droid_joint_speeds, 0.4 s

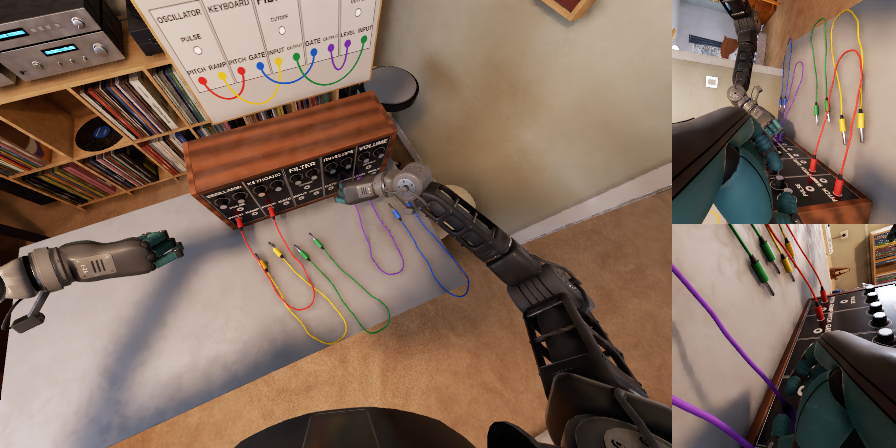R joints 37 38 -49 100 -106 51 97, 564 -73 910, 61 17 -78, -28 96 -1, 12, tips 17 28 106, 18 66 108, 7 43 72, -10 40 65. L joints 85 112 -89 136 128 -45 -107, 381 329 1078, 65 -10 -75, 14 99 -1, 14, tips 17 -27 107, 17 -67 108, 6 -43 75, -10 -40 66. Torso joints 458. Base. Head -5 68. Camera 217 -5 1516, 37 -3 -93, -8 -100 0

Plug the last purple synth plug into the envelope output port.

[0.00, 0.05, 0.02, 0.09, 0.00, 0.03, 0.06, 0.85, 0.000, 0.000, 0.000, -0.002, -0.002, 0.001, 0.000, -0.001, 0.003, 0.000, 0.000, 0.000, 0.00, 0.00, 0.00, 0.00, 0.00, 0.00, 0.00, 0.86, 0.000, 0.000, 0.000, 0.000, 0.000, 0.000, 0.000, 0.000, 0.000, 0.000, 0.000, 0.000, 0.000, 0.000, 0.000, 0.000, 0.00, 0.00]
